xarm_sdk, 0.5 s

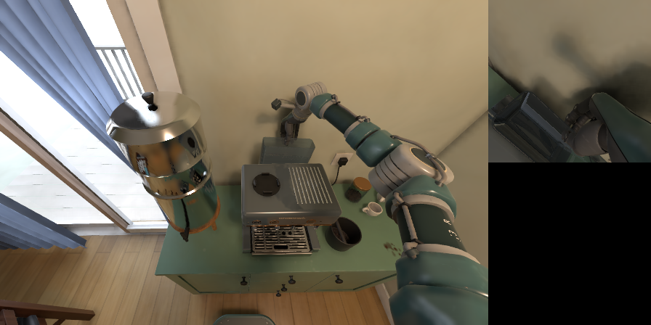R 692 -174 1125, -32 0 -95, 93 16 -32, 0, tips 15 45 123, 21 58 124, 3 57 124, -12 54 122, -28 57 110. Base. Head 0 47. Camera 137 -5 1605, 68 0 -73, 0 -100 0
arm.set_servo_cartesian([692.2, -173.8, 1124.5, -161.5, -3.1, 98.7])
arm.set_gripper_position(0)
arm.move_thumb(15.2, 44.9, 123.1)
arm.move_index(21.3, 58.3, 124.3)
arm.move_middle(3.3, 56.9, 124.3)
arm.move_ring(-12.5, 54.3, 121.8)
arm.move_little(-27.8, 57.0, 109.5)
base.move(0.0, 0.0, 0.0)
head.move(0.1, 47.0)

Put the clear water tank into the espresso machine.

arm.set_servo_cartesian([690.4, -160.4, 1114.2, -161.4, -0.7, 99.1])
arm.move_thumb(16.4, 79.9, 101.1)
arm.move_index(19.9, 38.5, 115.4)
arm.move_middle(4.3, 45.6, 118.9)
arm.move_ring(-12.1, 51.6, 120.6)
arm.move_little(-27.9, 57.7, 109.5)
